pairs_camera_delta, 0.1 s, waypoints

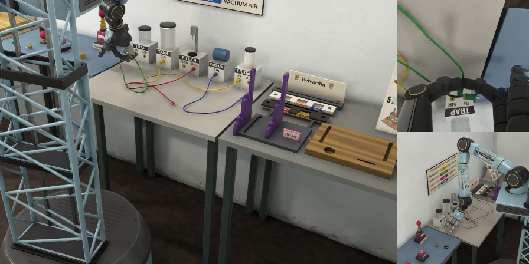R -337 -331 2017, 3 61 79, -86 -39 34, 0, tips 0 -12 157, 30 108 170, 0 8 161, -30 95 176. Camera 830, 3 -86 -52

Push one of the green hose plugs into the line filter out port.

position x=+0 y=+0 z=+1 rotation rx=-0.3 ry=+0.3 rz=+0.2 thumb thumb_x=+0 thumb_y=+7 thumb_z=-4 index index_x=+0 index_y=-3 index_z=+1 middle middle_x=+0 middle_y=-14 middle_z=-8 ring ring_x=+0 ring_y=-4 ring_z=+2
